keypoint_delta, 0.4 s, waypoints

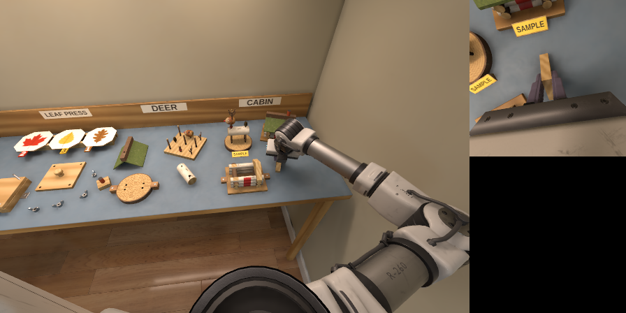R 175 569 528, 8 91 40, 98 0 -19, 16. Base. Camera 602, 0 73 69, 100 0 0

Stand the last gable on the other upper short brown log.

R492440495503500499490500503
